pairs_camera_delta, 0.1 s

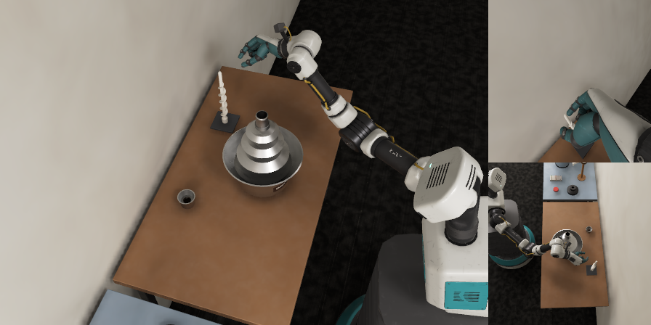R -2 -327 1573, -78 52 35, -24 -77 59, 13, tips 15 27 124, 15 67 125, 6 43 74, -10 40 66, -21 39 59. Base. Camera 1397, -4 -61 -79

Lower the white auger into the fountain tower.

position x=+0 y=-2 z=+39 rotation rx=-0.6 ry=-0.9 rz=+0.4 grip=+1 thumb thumb_x=+0 thumb_y=+0 thumb_z=+0 index index_x=-1 index_y=+0 index_z=+0 middle middle_x=+0 middle_y=+0 middle_z=+0 ring ring_x=+0 ring_y=+1 ring_z=+0 little little_x=+0 little_y=+0 little_z=+0 | base forward=+0 left=+0 turn_left=+0.0
